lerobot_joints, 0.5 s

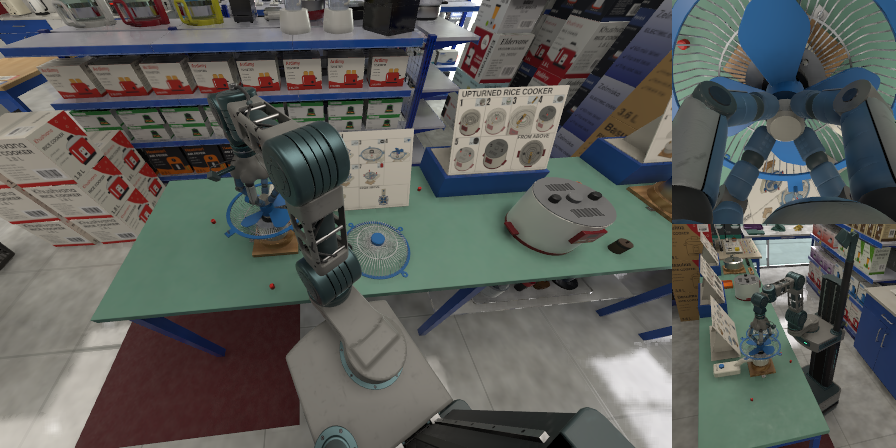R joints -11 0 1 101 0 79 40, 544 93 1073, 0 0 -100, 87 -49 0, 26, tips 0 -19 157, 21 0 157, 0 26 157, -23 0 157. Torso joints 584. Base. Head -28 51. Camera 7 128 1550, 56 -30 -78, -47 -88 0
{"j1.pos": -10.9, "j2.pos": 0.0, "j3.pos": 0.9, "j4.pos": 100.7, "j5.pos": 0.3, "j6.pos": 78.6, "j7.pos": 40.1, "grip.pos": 16, "thumb_x.pos": 0.0, "thumb_y.pos": -18.9, "thumb_z.pos": 156.8, "index_x.pos": 20.9, "index_y.pos": 0.0, "index_z.pos": 157.2, "middle_x.pos": 0.0, "middle_y.pos": 25.6, "middle_z.pos": 157.0, "ring_x.pos": -23.4, "ring_y.pos": 0.0, "ring_z.pos": 156.9, "t1.pos": 583.5, "forward.pos": 0.0, "left.pos": 0.0, "turn_left.pos": 0.0, "pan.pos": -28.1, "tilt.pos": 50.9}

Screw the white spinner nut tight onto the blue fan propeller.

{"j1.pos": -20.6, "j2.pos": 14.7, "j3.pos": 2.2, "j4.pos": 99.4, "j5.pos": -0.1, "j6.pos": 78.5, "j7.pos": 101.1, "grip.pos": 7, "thumb_x.pos": -1.0, "thumb_y.pos": -4.0, "thumb_z.pos": 148.9, "index_x.pos": -1.2, "index_y.pos": 2.0, "index_z.pos": 145.2, "middle_x.pos": -4.0, "middle_y.pos": 0.6, "middle_z.pos": 144.0, "ring_x.pos": -4.5, "ring_y.pos": 2.0, "ring_z.pos": 147.9, "t1.pos": 583.4, "forward.pos": 0.2, "left.pos": 0.0, "turn_left.pos": 0.0, "pan.pos": -27.9, "tilt.pos": 50.9}
